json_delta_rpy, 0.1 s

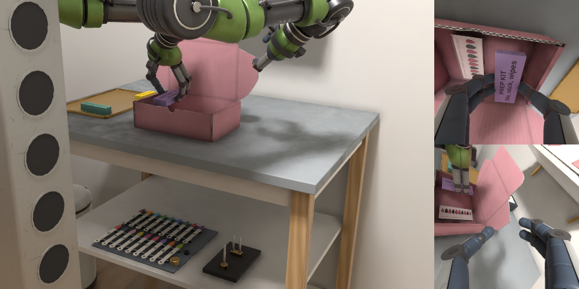R 493 -204 976, 64 69 -35, 66 -26 70, 41, tips 0 -30 145, 12 29 147, -12 29 147. L 474 47 847, 28 4 -96, -5 100 3, 35, tips 0 26 145, 12 -26 147, -12 -26 146. Base. Camera -609 -677 1170, 83 45 -34, 48 -88 2

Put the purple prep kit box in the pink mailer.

{"left": {"position": {"x": 0.5, "y": -0.7, "z": -13.7}, "grip": 0.16}}
